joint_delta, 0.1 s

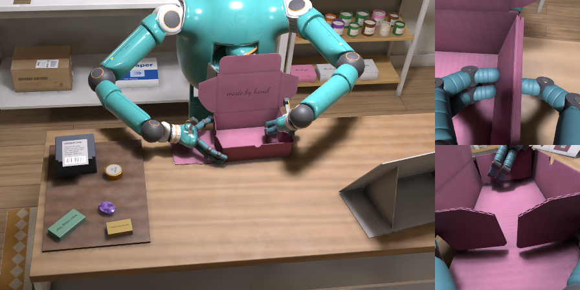R joints 58 62 -39 95 142 -56 13, 489 -93 34, -6 97 -25, 99 3 -11, 126, tips 0 -93 134, 12 93 135, -12 91 135. L joints 101 47 -75 76 123 -105 -33, 441 117 22, -64 -8 -76, -7 100 -4, 20, tips 0 18 126, 12 -17 127, -12 -20 127. Torso joints 409. Base. Camera 1993 -357 1373, -73 12 -67, 13 99 5

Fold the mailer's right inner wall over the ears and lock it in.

R500499499500500499500500t500501500i500499501m500500500 L498503501501500500498481t500488496i500510497m500508497 B500500500
